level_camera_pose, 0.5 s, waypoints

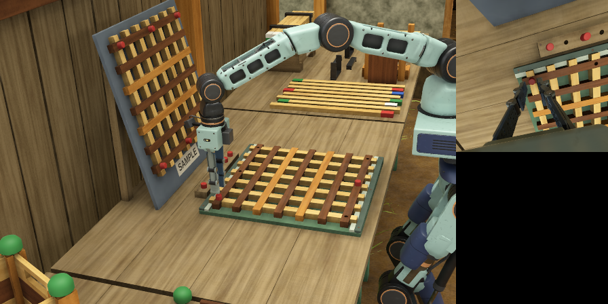R -73 791 1502, 1 100 0, 35 -1 94, 28. Base. Camera 873, -2 42 91, 100 6 0
R482698626501600500535499594028 B500500500

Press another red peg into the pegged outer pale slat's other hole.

R482698626500600500535499594028 B494527499
